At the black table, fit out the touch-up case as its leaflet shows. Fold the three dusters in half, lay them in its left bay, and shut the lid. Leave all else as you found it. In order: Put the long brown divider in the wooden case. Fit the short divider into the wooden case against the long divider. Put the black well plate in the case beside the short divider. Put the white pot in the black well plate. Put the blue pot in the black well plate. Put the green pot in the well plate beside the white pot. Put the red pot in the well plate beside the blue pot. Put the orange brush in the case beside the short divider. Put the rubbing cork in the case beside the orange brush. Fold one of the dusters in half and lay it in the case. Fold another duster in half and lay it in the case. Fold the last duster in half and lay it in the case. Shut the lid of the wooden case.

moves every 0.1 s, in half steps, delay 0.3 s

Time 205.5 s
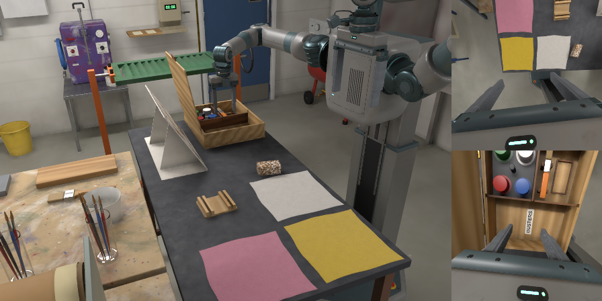C528 R490667654500600500595500532085e529597726 L583591490500600500453500588128e662518458

R530506379498506499508
R535508383498506499500
R541510385500506500500
R549510387500506500500
R554510389500506500505
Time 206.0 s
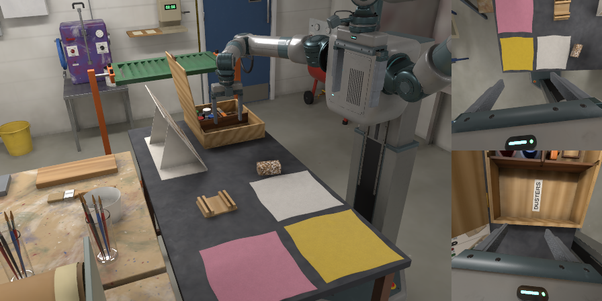C528 R494669628500600500596500527101e509604709 L583591490500600500453500588128e662518458

R561512394498506499500
R565512397497506501503
R570514399498506499500e449532377
R573514402500506500503
R573514402500508500500
